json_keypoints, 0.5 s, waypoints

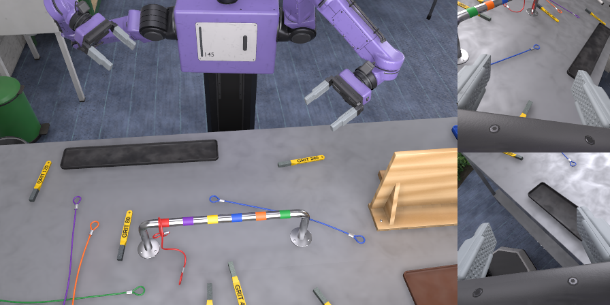R 327 -297 267, 37 77 -52, 88 -47 -5, 94. L 505 267 228, 50 -77 -39, -80 -58 13, 94. Camera 1280 67 955, -65 -4 -76, -5 100 -1
{"right": {"points": [282.5, -388.9, 329.8, 277.0, -270.2, 270.3, 377.8, -323.3, 264.5]}, "left": {"points": [445.4, 359.7, 274.9, 459.3, 233.6, 235.5, 550.7, 299.9, 220.2]}}

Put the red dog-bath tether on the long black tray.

{"right": {"points": [367.3, -314.0, 329.7, 335.8, -199.6, 270.0, 445.8, -229.1, 264.2]}, "left": {"points": [359.9, 452.5, 274.3, 401.2, 332.5, 235.1, 475.8, 417.3, 219.7]}}
